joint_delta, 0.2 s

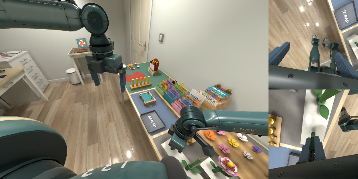R joints 92 31 -110 123 -99 74 22, 331 -89 93, 0 -1 -100, -94 34 0, 8. L joints -29 130 51 119 126 -85 54, 353 222 341, 0 0 -100, 0 -100 0, 110. Torso joints 431. Base. Camera 110 29 552, 74 27 -62, 34 -94 0

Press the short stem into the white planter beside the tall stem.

R501500501500502501500515 L500500500501500501501500 B500500500
